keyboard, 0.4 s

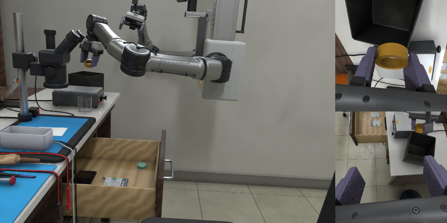R -191 9 1594, -14 56 -81, -97 -25 -1, 94. L -351 165 1367, -23 97 6, 90 24 -36, 46. Base. Camera 565, 2 27 96, 100 -6 0

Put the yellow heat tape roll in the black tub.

L> a24 f14 w46 i1 q1 l2 x12
